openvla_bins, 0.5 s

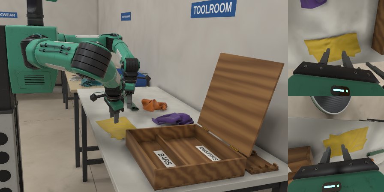R -142 104 1307, -5 79 61, -51 -55 66, 36. L -76 45 1434, -5 96 28, -2 28 -96, 41. Base. Camera 1378, 4 -97 -24

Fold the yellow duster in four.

129 122 128 117 73 100 87 109 118 156 119 171 136 95 128 128 128
